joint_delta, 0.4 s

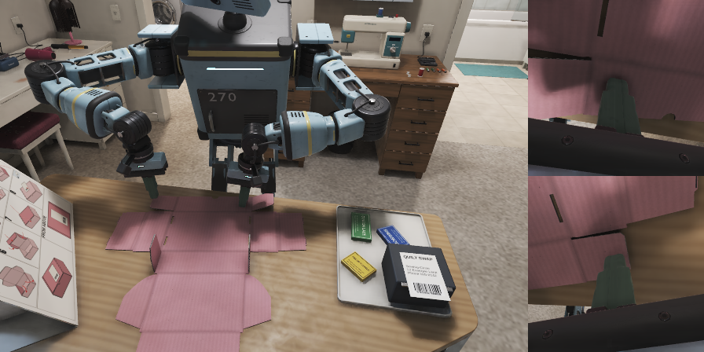R joints 114 56 -103 123 82 -73 66, 422 -226 45, 7 9 -99, 3 -100 -9, 0. L joints 104 26 -97 111 75 -73 88, 422 30 15, 7 -18 -98, 1 -98 18, 0. Torso joints 433. Base. Camera 1178 97 669, -80 -1 -59, -1 100 1

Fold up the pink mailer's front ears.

R463556490481480545429500 L494499495496493505499500 B500500500
